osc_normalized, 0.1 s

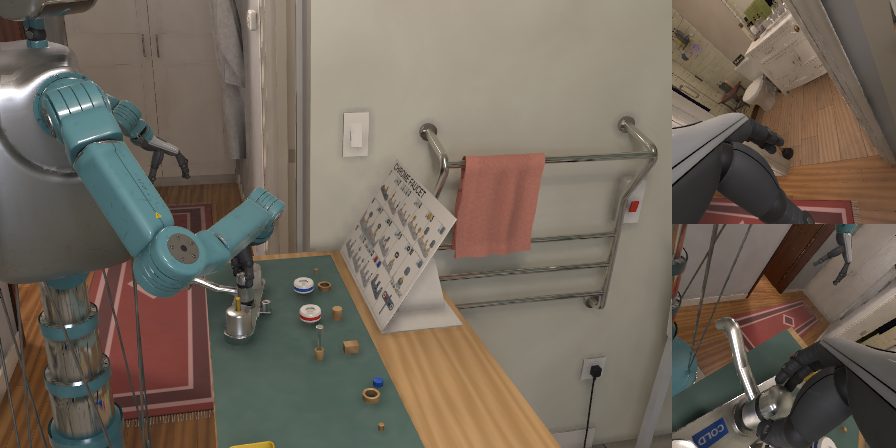R 341 -209 105, 0 -1 -100, 15 99 -1, 45, tips 15 17 124, 23 77 125, 7 77 125. L 372 336 162, 0 0 -100, -98 -20 0, 96, tips 15 12 123, 21 -106 124, 4 -106 125. Base. Camera -210 -1383 780, 52 76 -39, 83 -55 2

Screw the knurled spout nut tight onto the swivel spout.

[-0.001, 0.002, -0.001, -0.005, 0.000, 0.283, 0.05, 0.000, 0.000, 0.000, 0.000, 0.000, 0.000, 0.000, 0.000, 0.000, 0.000, 0.000, 0.000, 0.000, 0.000, 0.000, -1.00, 0.000, 0.000, 0.000, 0.000, 0.000, 0.000, 0.000, 0.000, 0.000, 0.000, 0.000, 0.000]
